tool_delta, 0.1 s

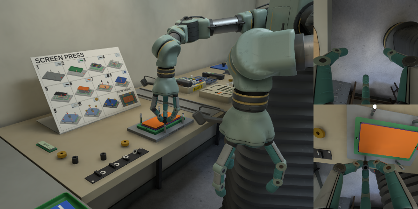R 31 356 856, 0 100 0, 89 0 46, 13, tips 0 -15 146, 12 7 147, -13 7 147. L 165 309 433, 1 100 -1, -12 1 99, 95, tips 0 55 146, 48 -28 146, -48 -27 147. Base. Camera 1229, 0 34 94, 100 0 0

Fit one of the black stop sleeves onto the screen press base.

R500500508500500500487t500503499i493496496m506498497 L500500500500500500501t500500500i500500500m500500500 B500500500
